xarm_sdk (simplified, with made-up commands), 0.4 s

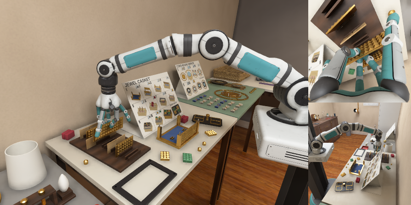R 753 189 117, 0 0 -100, 98 -21 0, 5, tips 0 -10 146, 95 -31 143, 6 9 146, -6 9 147, -92 -30 144. Base. Camera 290 831 518, 35 -87 -35, -92 -38 5
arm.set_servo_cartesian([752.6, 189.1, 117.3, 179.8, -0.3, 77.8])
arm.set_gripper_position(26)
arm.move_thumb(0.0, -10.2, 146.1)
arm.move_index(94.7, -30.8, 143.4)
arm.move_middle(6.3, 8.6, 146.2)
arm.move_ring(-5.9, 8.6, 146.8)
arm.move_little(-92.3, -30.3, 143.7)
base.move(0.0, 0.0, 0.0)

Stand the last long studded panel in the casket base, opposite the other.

arm.set_servo_cartesian([718.8, 149.7, 204.8, 179.9, -0.2, 77.7])
arm.set_gripper_position(0)
arm.move_thumb(0.0, 8.3, 133.7)
arm.move_index(99.9, -32.8, 139.3)
arm.move_middle(-3.5, -5.5, 135.3)
arm.move_ring(4.1, -7.4, 134.8)
arm.move_little(-89.0, -28.5, 145.3)
base.move(-0.1, 0.0, 0.0)
